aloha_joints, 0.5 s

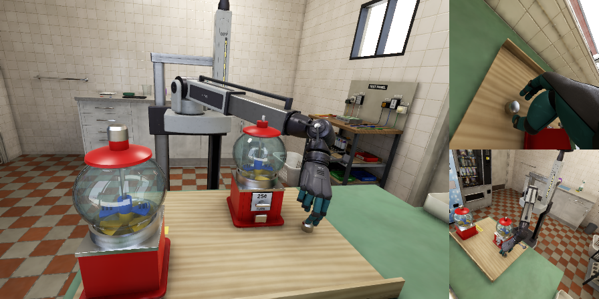R joints -30 84 251 -35 -68 54, 776 316 59, -6 -15 -99, 95 -31 -1, 42, tips 15 19 122, 24 76 123, 6 76 123, -8 31 78, -18 32 70. Torso joints 655. Base. Camera 1234 -17 401, -93 17 -32, 16 98 6
[-0.528, 1.469, 0.251, -0.612, -1.185, 0.943, 0.46, 0.015, 0.019, 0.122, 0.024, 0.076, 0.123, 0.006, 0.076, 0.123, -0.008, 0.031, 0.078, -0.018, 0.032, 0.070, 0.655, 0.000, 0.000, 0.000]

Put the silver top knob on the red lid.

[-0.529, 1.428, 0.253, -0.627, -1.147, 0.974, 0.46, 0.015, 0.019, 0.122, 0.024, 0.076, 0.123, 0.006, 0.077, 0.123, -0.008, 0.031, 0.078, -0.018, 0.032, 0.070, 0.655, 0.000, 0.000, 0.000]
